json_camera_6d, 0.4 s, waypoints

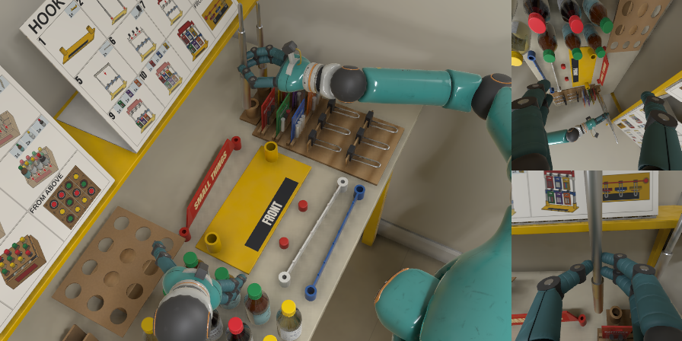R -19 -228 1268, -87 -24 44, 44 -78 45, 8, tips 0 -13 145, 12 13 146, -12 12 146. L -95 160 974, -1 -14 99, -89 -44 -7, 126, tips 0 75 145, 12 -74 147, -12 -74 147. Base. Camera 1208, -6 -53 -85
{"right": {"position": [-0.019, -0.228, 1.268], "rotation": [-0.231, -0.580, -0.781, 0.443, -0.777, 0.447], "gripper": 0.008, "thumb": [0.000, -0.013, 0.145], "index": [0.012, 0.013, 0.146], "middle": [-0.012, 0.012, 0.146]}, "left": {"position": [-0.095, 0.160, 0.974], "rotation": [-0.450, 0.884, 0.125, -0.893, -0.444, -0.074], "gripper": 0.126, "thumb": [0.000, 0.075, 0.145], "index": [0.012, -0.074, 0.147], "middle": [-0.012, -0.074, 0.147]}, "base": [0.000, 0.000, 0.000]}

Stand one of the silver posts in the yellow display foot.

{"right": {"position": [-0.059, -0.088, 1.189], "rotation": [-0.237, -0.571, -0.786, 0.382, -0.799, 0.465], "gripper": 0.000, "thumb": [0.000, 0.010, 0.132], "index": [0.012, -0.006, 0.138], "middle": [-0.012, -0.006, 0.138]}, "left": {"position": [-0.095, 0.160, 0.974], "rotation": [-0.450, 0.884, 0.124, -0.893, -0.444, -0.073], "gripper": 0.126, "thumb": [0.000, 0.075, 0.145], "index": [0.012, -0.074, 0.147], "middle": [-0.012, -0.074, 0.147]}, "base": [0.000, 0.000, 0.000]}
